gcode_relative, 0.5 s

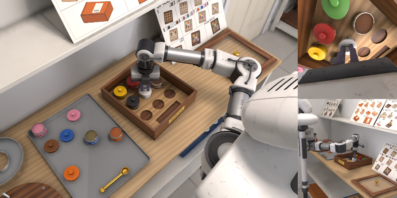R 687 -149 63, 1 1 -100, -70 -71 -1, 15. Base. Camera 206 351 967, 39 -42 -82, -73 -68 1

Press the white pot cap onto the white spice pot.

G91 G1 X0.2 Y0.0 Z13.3 A0.0 B0.0 C0.0 S0.5
